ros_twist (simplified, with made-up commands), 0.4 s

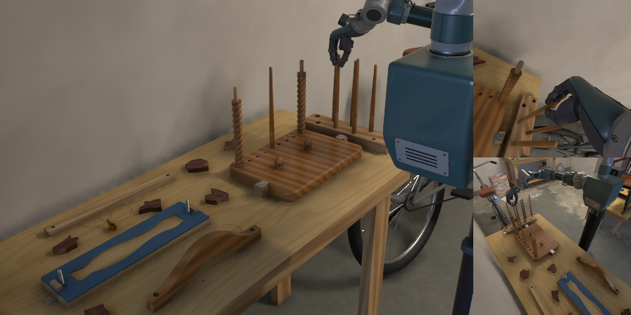R 552 -402 1054, 11 -2 -99, 97 -24 11, 5, tips 15 35 124, 24 55 125, 6 55 125, -10 41 66, -21 39 60. Base. Camera -337 947 1558, 63 -63 -46, -72 -69 -5

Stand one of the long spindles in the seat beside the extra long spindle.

twist: {linear: {x: 0.000, y: 0.000, z: 0.000}, angular: {x: 0.00, y: 0.00, z: 0.00}}
gripper: {position: 0.000}
thumb: {thumb_x: 0.003, thumb_y: 0.016, thumb_z: -0.004}
index: {index_x: -0.001, index_y: -0.006, index_z: -0.004}
middle: {middle_x: 0.000, middle_y: -0.003, middle_z: -0.004}
ring: {ring_x: 0.000, ring_y: 0.000, ring_z: -0.005}
little: {little_x: -0.001, little_y: 0.001, little_z: -0.004}
cmd_vel: {linear: {x: 0.000, y: 0.000}, angular: {z: 0.000}}
